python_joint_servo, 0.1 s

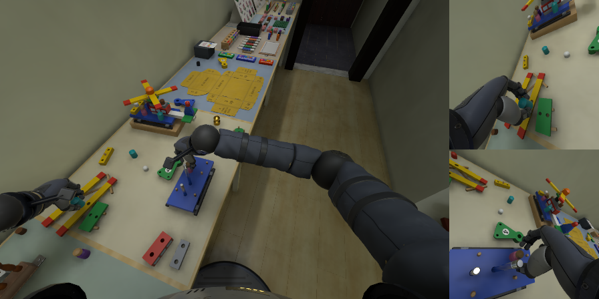R joints 60 9 -78 94 38 -68 41, 491 130 89, -1 1 -100, 73 68 0, 33, tips 15 23 124, 24 71 125, 7 71 125, -10 41 64, -21 38 58. L joints 66 106 -101 134 27 -45 79, 343 444 93, 0 1 -100, -94 -35 0, 16, tips 15 -33 123, 23 -63 125, 6 -65 125, -10 -43 56, -22 -42 51. Torso joints 676. Base. Head 0 52. Camera 126 0 621, 62 0 -78, 0 -100 0
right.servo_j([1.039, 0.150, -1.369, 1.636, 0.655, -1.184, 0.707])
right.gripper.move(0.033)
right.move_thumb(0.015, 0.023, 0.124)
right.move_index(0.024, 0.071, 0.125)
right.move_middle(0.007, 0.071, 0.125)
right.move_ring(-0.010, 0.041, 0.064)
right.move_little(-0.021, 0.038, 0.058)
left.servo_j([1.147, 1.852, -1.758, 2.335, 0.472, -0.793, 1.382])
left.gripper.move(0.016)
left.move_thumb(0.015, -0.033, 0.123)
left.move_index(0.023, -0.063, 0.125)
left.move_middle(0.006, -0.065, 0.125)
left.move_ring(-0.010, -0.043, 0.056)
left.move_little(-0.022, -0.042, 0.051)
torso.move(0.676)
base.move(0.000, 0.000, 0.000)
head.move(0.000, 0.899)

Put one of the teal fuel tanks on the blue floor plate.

right.servo_j([1.100, 0.144, -1.318, 1.682, 0.720, -1.270, 0.704])
right.move_index(0.024, 0.070, 0.125)
right.move_ring(-0.010, 0.041, 0.066)
right.move_little(-0.021, 0.039, 0.059)
left.servo_j([1.133, 1.751, -1.726, 2.362, 0.467, -0.797, 1.320])
left.gripper.move(0.002)
left.move_thumb(0.016, -0.046, 0.119)
left.move_index(0.022, -0.057, 0.123)
left.move_middle(0.006, -0.057, 0.122)
left.move_ring(-0.010, -0.044, 0.056)
head.move(-0.002, 0.896)
